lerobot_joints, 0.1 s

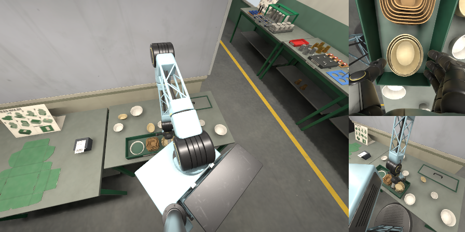R joints 26 73 6 135 11 -29 -4, 364 -100 90, 2 -1 -100, 86 -51 2, 105, tips 0 -66 176, 30 62 178, 0 63 178, -30 62 178. Torso joints 867. Base. Camera -7 157 1185, 40 -35 -85, -66 -75 0
{"j1.pos": 25.7, "j2.pos": 72.9, "j3.pos": 5.9, "j4.pos": 135.0, "j5.pos": 11.4, "j6.pos": -29.3, "j7.pos": -3.6, "grip.pos": 69, "thumb_x.pos": 0.0, "thumb_y.pos": -65.8, "thumb_z.pos": 175.9, "index_x.pos": 30.3, "index_y.pos": 61.8, "index_z.pos": 178.1, "middle_x.pos": 0.0, "middle_y.pos": 62.6, "middle_z.pos": 178.5, "ring_x.pos": -30.3, "ring_y.pos": 61.7, "ring_z.pos": 178.1, "t1.pos": 867.4, "forward.pos": 0.0, "left.pos": 0.0, "turn_left.pos": 0.0}

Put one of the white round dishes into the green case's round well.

{"j1.pos": 22.7, "j2.pos": 68.2, "j3.pos": 5.7, "j4.pos": 134.9, "j5.pos": 12.8, "j6.pos": -24.7, "j7.pos": -4.3, "grip.pos": 80, "thumb_x.pos": 0.0, "thumb_y.pos": -75.5, "thumb_z.pos": 175.9, "index_x.pos": 30.3, "index_y.pos": 73.4, "index_z.pos": 178.1, "middle_x.pos": 0.0, "middle_y.pos": 72.8, "middle_z.pos": 178.5, "ring_x.pos": -30.3, "ring_y.pos": 73.3, "ring_z.pos": 178.1, "t1.pos": 867.3, "forward.pos": 0.0, "left.pos": 0.0, "turn_left.pos": 0.0}
